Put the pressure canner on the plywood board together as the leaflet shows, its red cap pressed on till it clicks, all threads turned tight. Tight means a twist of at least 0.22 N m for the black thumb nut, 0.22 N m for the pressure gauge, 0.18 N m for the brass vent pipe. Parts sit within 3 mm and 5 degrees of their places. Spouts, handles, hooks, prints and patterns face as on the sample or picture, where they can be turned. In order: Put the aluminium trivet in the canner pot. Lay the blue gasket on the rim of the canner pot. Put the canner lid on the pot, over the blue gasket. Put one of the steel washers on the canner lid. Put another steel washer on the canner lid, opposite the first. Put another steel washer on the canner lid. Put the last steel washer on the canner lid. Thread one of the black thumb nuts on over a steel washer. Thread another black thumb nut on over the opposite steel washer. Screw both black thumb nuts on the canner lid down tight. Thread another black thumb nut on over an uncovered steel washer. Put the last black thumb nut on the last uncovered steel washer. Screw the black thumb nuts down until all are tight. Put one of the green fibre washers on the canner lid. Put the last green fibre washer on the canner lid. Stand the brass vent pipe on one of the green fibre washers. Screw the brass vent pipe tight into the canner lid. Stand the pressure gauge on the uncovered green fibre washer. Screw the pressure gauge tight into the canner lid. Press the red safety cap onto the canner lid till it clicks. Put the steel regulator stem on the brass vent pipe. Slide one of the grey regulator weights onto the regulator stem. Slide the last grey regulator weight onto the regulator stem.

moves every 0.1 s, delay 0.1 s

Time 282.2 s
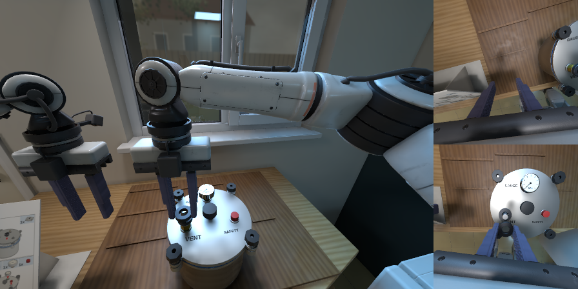C524 R482570307501600501600499507035e555511295 L430573309500600500600500508051e383510251

R500500500 L500500500
hold
hold
R500500507
R499501513
R499502515
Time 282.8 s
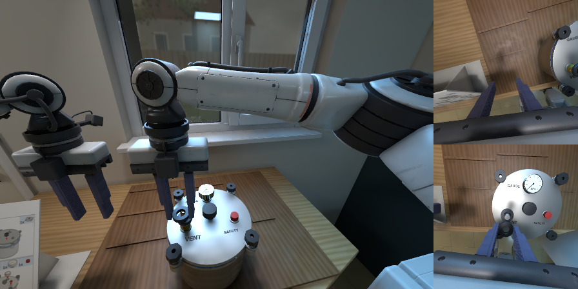C524 R481570308501600501600499508035e554512296 L430573309500600500600500508051e382510251

R500502515
R500504509
R500507502
R500508500
R500507500
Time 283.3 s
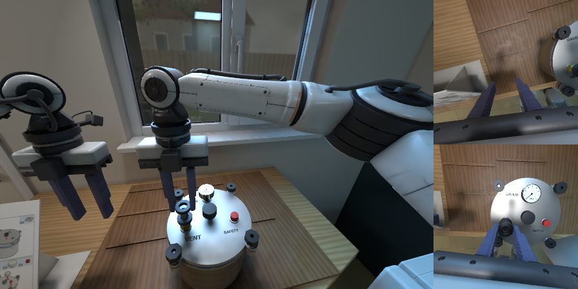C524 R481572313501600501600499508035e553514296 L430573309500600500600500508051e382510251

R500504500
hold
R500500500
hold
R500501500
R500504500e501500500
